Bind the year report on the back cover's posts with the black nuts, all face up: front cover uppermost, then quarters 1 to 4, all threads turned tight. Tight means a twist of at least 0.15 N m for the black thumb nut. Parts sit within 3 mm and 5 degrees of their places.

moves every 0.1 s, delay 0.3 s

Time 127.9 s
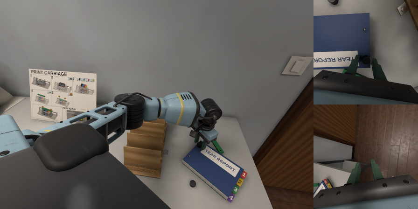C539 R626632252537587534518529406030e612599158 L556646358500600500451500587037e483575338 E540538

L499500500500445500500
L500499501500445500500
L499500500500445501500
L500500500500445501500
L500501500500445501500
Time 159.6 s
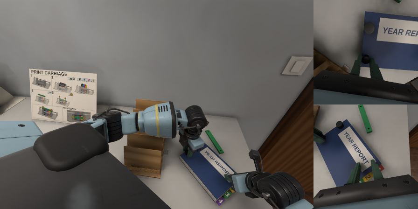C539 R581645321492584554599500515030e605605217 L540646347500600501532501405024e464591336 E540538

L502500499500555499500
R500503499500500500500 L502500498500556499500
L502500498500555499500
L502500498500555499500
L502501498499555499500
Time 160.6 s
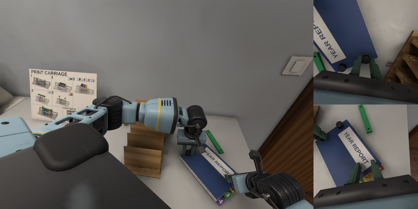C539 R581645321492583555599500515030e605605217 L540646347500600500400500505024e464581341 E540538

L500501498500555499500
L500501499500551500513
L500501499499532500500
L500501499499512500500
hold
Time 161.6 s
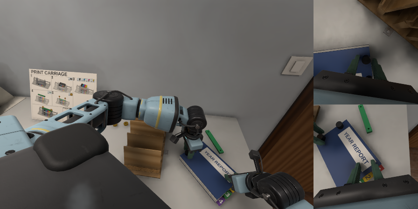C539 R581645321492583555599500515030e605605217 L540646347500600500474500597037e465576343 E540538

L500501500500446500500
L500500500500446500500
L499500501500447500500
L500500501499446500500
L500500500499446501500
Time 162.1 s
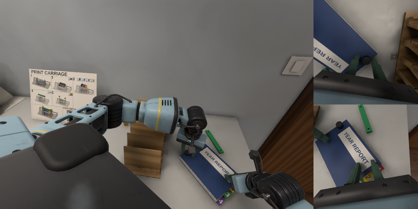C539 R581645321492583555599500515030e605605217 L540646346500600500406500533037e464579342 E540538

L500500500500447501500
L500500500500446500500
L499501500500446500500
L500501501500447501500e500512495
L500501500500447501500
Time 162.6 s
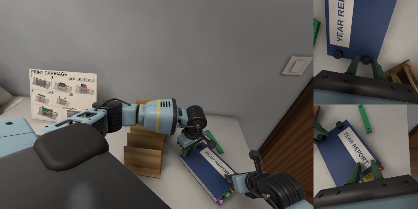C539 R580645321492583555599500515030e605605217 L540646346500600500422500438037e464583340 E540538

L500500500500446501500
L500499501500446500500
L500501500500446500500
L500501500500447501500
L500500500499447501500
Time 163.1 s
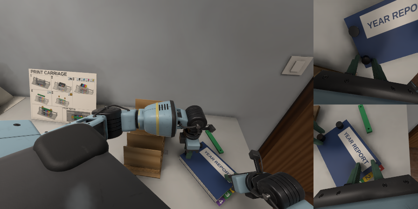C539 R580645321492583555599500515030e605605217 L540646346500600500510500401037e463588338 E540538

L500500500500446501500
L499501500500446501500
L499501500500446501500
L500501500500447500500e502514489
L500500500500447501500
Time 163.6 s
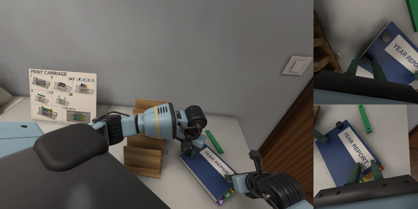C539 R580645321492583555599500515030e605605217 L540646346500600500585500447037e464593335 E540538

L500500500500447501500
L500501500500450501500
L500501500500469501500
L500500501500489500500
hold
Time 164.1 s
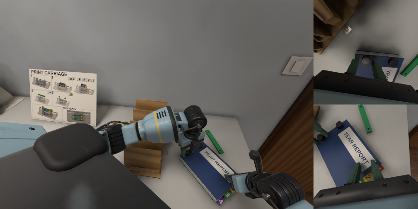C539 R580645321492583555599500515030e605605217 L540646346500600500586500552037e465600329 E540538

hold
L501500500500500500497
L502500500500500500463e501497503
hold
hold
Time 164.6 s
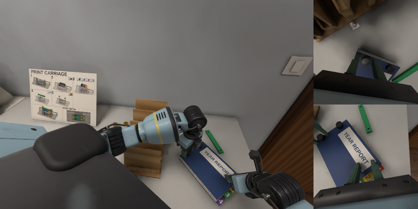C539 R580645321492583555599500515030e605605217 L540646346500600500575500567037e465602328 E540538

hold
L500501500500504500500
L500500500500523500500
L501500500500543500500
L501500500500551499500
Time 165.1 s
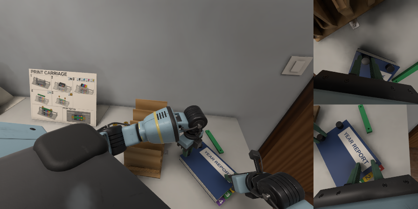C539 R580645321492583555599500515030e605605217 L540646346500600500575500567024e466601329 E540538

L501500500500553499500
L501500500500554499500
L501500500500553499500
L501500500500553498500
L501500500500554498500
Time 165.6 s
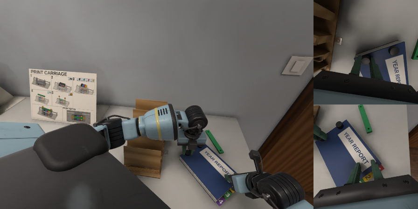C539 R580645321492583555599500515030e605605217 L540646346499600500599501490024e465596333 E540538

L501500500500554498500
L501500500500554499500
L501500500500554499500
L501500500500554499500
L501500500500554499500
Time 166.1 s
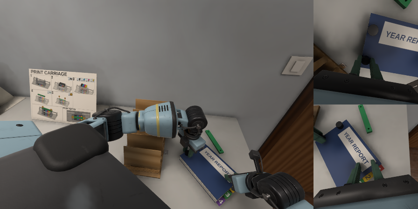C539 R580645321492583555599500515030e605605217 L540646346500600501545500411024e464590337 E540538

L501500500500554499500
L501500501500553499500
L502500501500554499500
L502500501500554499500
L502500501500553499500
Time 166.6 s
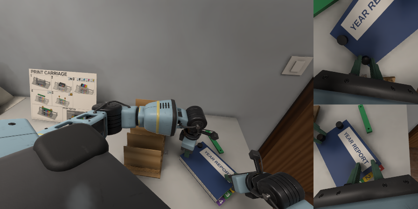C539 R580645321492583555599500515030e605605217 L540646346500600500448500415024e463585340 E540538

L502500500501553499500
L502500500501554499500
L502500500500554499500
L502500500500553499500
L502500500500553499500
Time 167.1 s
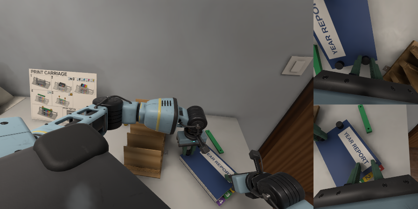C539 R581645321492583555599500515030e605605217 L540646346500600500400500498024e464580342 E540538

L502500500500554499500
L503500500500554498500
L503500499499551498513
L503500499499532499500
L502500499
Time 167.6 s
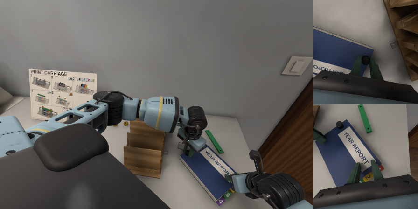C539 R581645321492583555599500515030e605605217 L540646346499600501436499577024e465576343 E540538

hold
L499500501500496500500
L500500501500478500500
L500500500500458500500
L500501500500448500500
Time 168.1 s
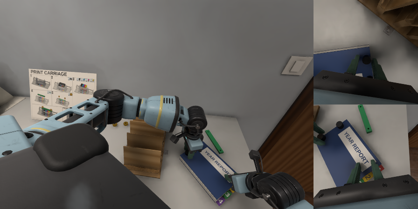C539 R580645321492583555599500515030e605605217 L540646346500600500479500598037e465575343 E540538

L500501500500446501500
L500500500499446501500
L500500500499447500500
L499500501500447500500
L500500501500446501500
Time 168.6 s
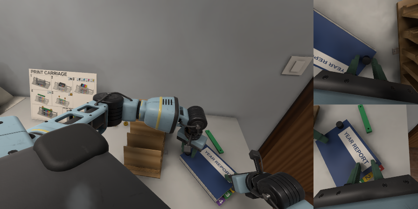C539 R581645321492583555599500515030e605605217 L540646346500600500414500551037e465577343 E540538

L500501500500446501500
L500500500500446500500
L499500500500447500500
L500500501500447500500
L500501500499446501500
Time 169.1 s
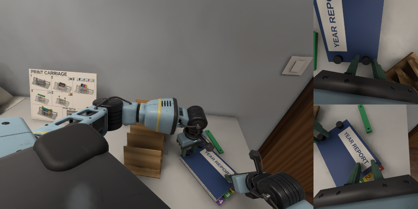C539 R580645321492583555599500515030e605605217 L540646346500600500411500455037e464581341 E540538

L500501500499446501500e500512494
L500501500500447500500
L500500500500446500500
L500500500500446501500
L500501500500446501500
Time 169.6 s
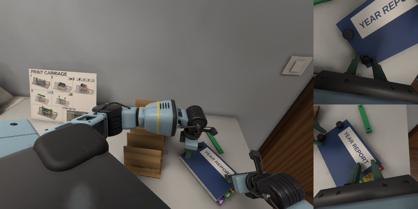C539 R580645321492583555599500515030e605605217 L540646346500600500490500400037e464586339 E540538

L500500501500446501500
L499500500500446501500
L500500500500447501500
L500501500500447501500
L500501501500447501500
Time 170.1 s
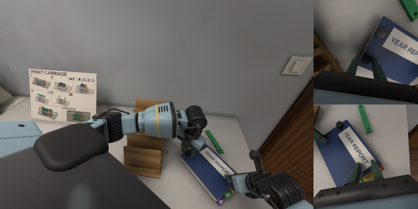C539 R581645321492583555599500515030e605605217 L540646346500600500579500439037e464591336 E540538

L499501500500447500500
L499500500500446500500e502514489
L500500500500450501500
L500501500500468501500
hold
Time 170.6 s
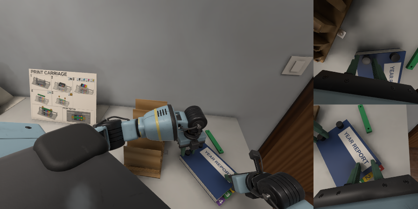C539 R580645321492583555599500515030e605605217 L540646346501600500594499534037e464597332 E540538

L500500500500499500500
hold
L500500501500500500497
L501500501
L501500501500500500466
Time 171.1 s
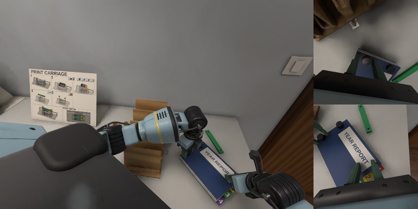C539 R581645321492583555599500515030e605605217 L540646346500600500575499567037e465601329 E540538

hold
hold
hold
L500500500500504500500
L500500500500523500500
L501500500500543500500
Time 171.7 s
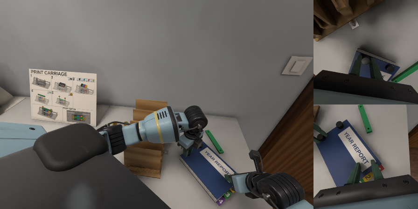C539 R581645321492583555599500515030e605605217 L540646347500600501574499567024e466601329 E540538

L501500500500552499500
L501500500500553499500
L501500500500553499500
L501500500500554499500
L501500500500554499500
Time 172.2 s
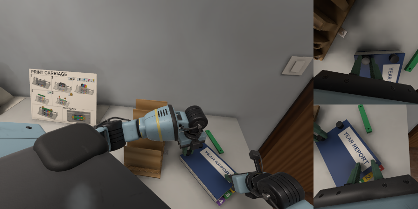C539 R581645321492583555599500515030e605605217 L540646347500600500598500519024e465597332 E540538

L501500500500553498500
L501500500500553498500
L501500500500554499500
L501500500500554499500
L501500500500554499500
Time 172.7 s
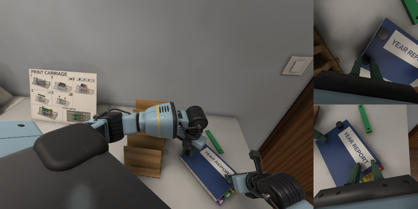C539 R581645321492583555599500515030e605605217 L540646347500600501570501428024e464591336 E540538

L501500500500554500500
L502500500500554500500
L502500500500553499500
L502500500500553499500
L502500500500554499500
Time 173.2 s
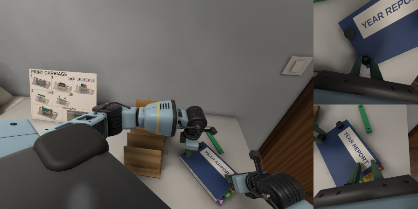C539 R581645321492583555599500515030e605605217 L540646346500600501476501403024e464585339 E540538

L502500500500554499500
L502500500500553499500
L502500500500553499500
L503500500500554499500
L503500500500554498500
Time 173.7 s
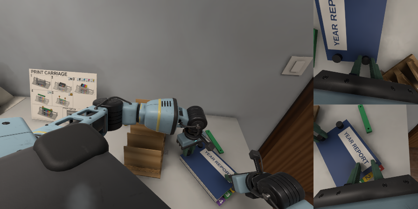C539 R581645321492583555599500515030e605605217 L540646346500600500409500459024e464581341 E540538

L503500500500554498500
L503500500500554498500
L503500500500553499500
L503500499500550499513
L503500499500532499500
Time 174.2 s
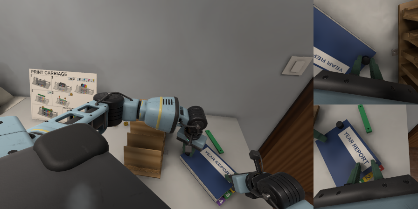C539 R581645321492583555599499515030e605605217 L540647347499600500423499563024e465577343 E540538

hold
hold
L499500501500496500500
L499500501499477500500
L500500500499457500500
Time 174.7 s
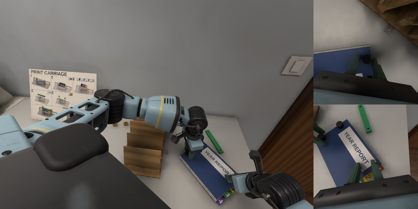C539 R581645321492583555599500515030e605605217 L541647346500600500480500598037e466575343 E540538

L500501500500448501500
L500501500500447501500
L500500501500446500500
L499500501500446500500
L500500500499447500500
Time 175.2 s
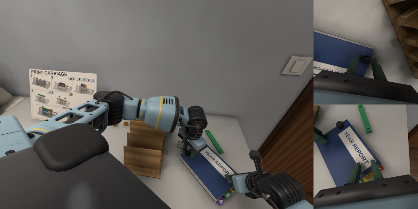C539 R581645321492583555599500515030e605605217 L540647346500600500433500575037e465576343 E540538

L500500500499447500500
L500501500500446501500
L500500500500446501500
L500501500500447500500
L500500501500447500500
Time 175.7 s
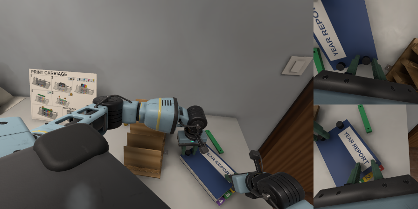C539 R581645321492583555599500515030e605605217 L541646346501600500400501494037e464580342 E540538

L500500500499447500500e499512495
L500500500499446501500
L500501500500446501500
L500500501500447501500
L499501500500447501500
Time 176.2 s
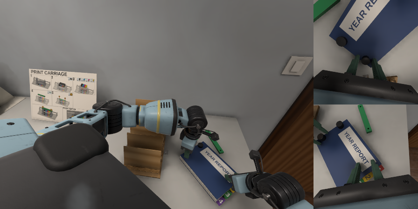C539 R581645321492583555599500515030e605605217 L541646347501600500461500408037e464585340 E540538

L499500501500446501500
L500500500500446500500
L500500500500446500500
L500501500500446501500
L500501500500447501500
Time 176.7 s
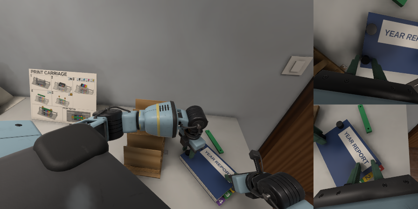C539 R581645321492583555599500515030e605605217 L540646346500600500557500418037e464590337 E540538

L500501500500446501500
L499501500499447501500
L500500500500447500500e503514489
L499500500500450501500
L500501500500469501500
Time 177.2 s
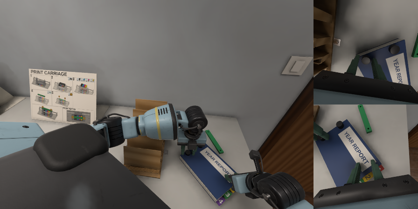C539 R581645321492583555599500515030e605605217 L540646346500600500600500505037e464596333 E540538

L500501501
hold
hold
L500500500500500500497
L501500501500500500463
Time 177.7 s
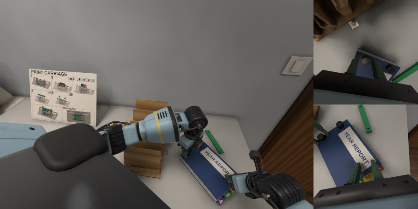C539 R581645321492583555599500515030e605605217 L541646346500600500575500567037e466600329 E540538

hold
hold
hold
L501500500500504500500
L501500500500522500500
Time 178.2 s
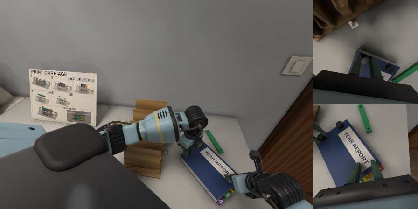C539 R581645321492583555599500515031e605605217 L541646347500600500575500567024e466600329 E540538

L501500500500542499500
L501500500500552499500
L501500500500554499500
L501500500500554499500
L502500500500554499500
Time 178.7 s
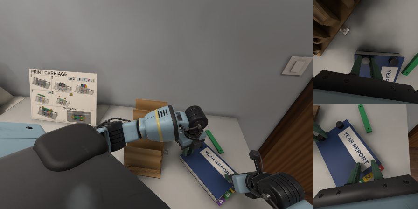C539 R581645321492583555599500515031e605605217 L541646347500600500595500530024e465598331 E540538

L502500500500553498500
L502500500500553498500
L502500500500554498500
L502500500500554499500
L502500500499553499500
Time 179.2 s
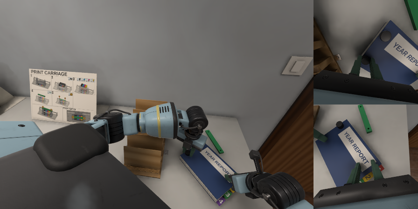C539 R581645321492583555599500515031e605605217 L541646347500600501576501435024e465592336 E540538

L502500500499554499500
L502500500500553499500
L502500500500553499500
L502500500500554499500
L502500500499554499500
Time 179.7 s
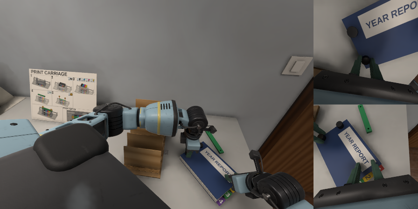C539 R581645321492583555599500515031e605605217 L540646347499600501486500401024e464586339 E540538

L502500500499553499500
L502500500500553499500
L503500500500554499500
L503500500500554498500
L503500500500554498500
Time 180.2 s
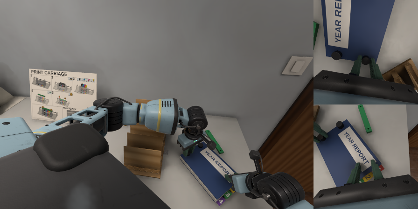C539 R581645321492583555599500515031e605605217 L540647347499600500414500450024e465581341 E540538

L503500500500554499500
L503500500500554499500
L503500499500554499500
L503500499500554499500
L503500499499550498513
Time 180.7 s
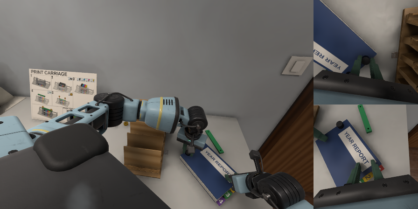C539 R581645321492583555599499515031e605605217 L540647347499600500411499546024e465577343 E540538

L503500499499532498500
L501500500500511500500
hold
L500500501500496500500
L500500501500477500500
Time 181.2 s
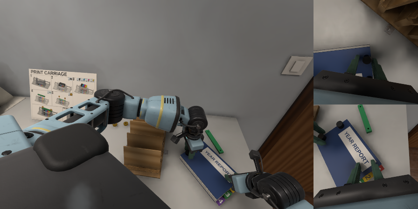C539 R581645321492583555599500515031e605605217 L541647347500600500480500598037e466575343 E540538

L499500501500457500500
L499501500500448500500
L500501500500447500500
L501500500499447500500
L500500500499446501500
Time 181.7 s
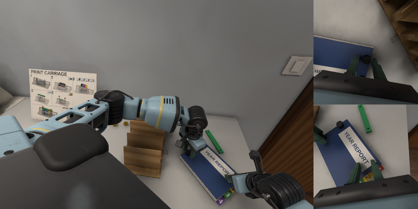C539 R581645321492583555599500515031e605605217 L541646347500600500441500581037e465576343 E540538

L499501500499446501500
L500500500500447500500
L500500501500447501500
L500500501500446501500
L500501500500446500500
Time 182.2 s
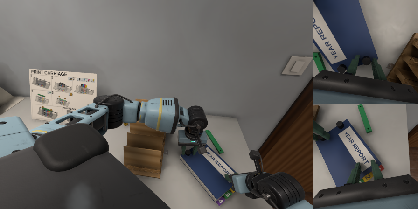C539 R581645321492583555599500515031e605605217 L541647347500600500400500503037e465579342 E540538

L500500500500447500500
L500500500500447500500
L500501500500447501500e499512494
L500500500499447501500
L499500500499447501500
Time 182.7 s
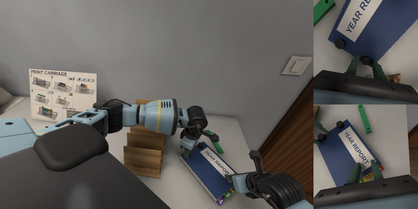C539 R581645321492583555599500515031e605605217 L541646347500600500444500417037e464583340 E540538

L499501501500446500500
L500501501500446501500
L500500500500446501500
L500500500500447501500
L500501500500447501500
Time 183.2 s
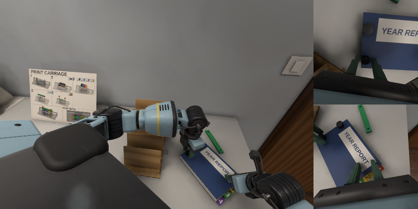C539 R581645321492583555599500515031e605605217 L541646347500600500549500413037e464589337 E540538

L500500500500446501500
L499501500500446501500
L499501500500446501500
L500501500500447501500
L500500500500450501500
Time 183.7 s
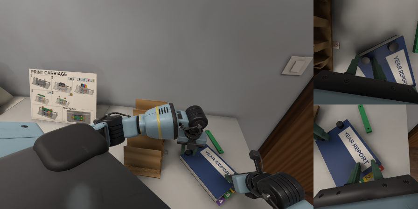C539 R581645321492583555599500515031e605605217 L541646347500600500600500495037e465594334 E540538

L500500500500469500500
hold
L500500501500498500500
hold
hold
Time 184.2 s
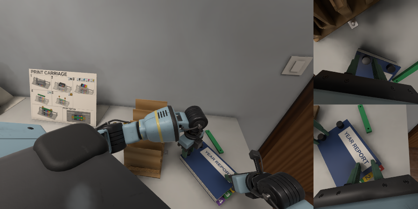C539 R581645321492583555599500515031e605605217 L541646346500600500575500566037e465599330 E540538

L500500500500501500463
hold
hold
hold
L500501500500503500500
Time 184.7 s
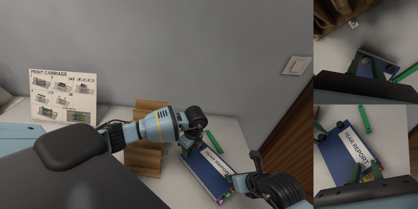C539 R581645321492583555599500515031e605605217 L541646347500600500575500566028e465599330 E540538

L500501500500522500500e500498502
L501500501500543500500
L501500501500552499500
L501500501500553499500
L501500500501554499500
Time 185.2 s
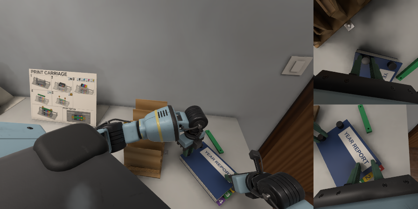C539 R581645321492583555599500515031e605605217 L541646347500600500588500548024e465599331 E540538

L502500500500554498500
L502500500500553498500
L502500500500553498500
L502500500500553499500
L502500500500554499500
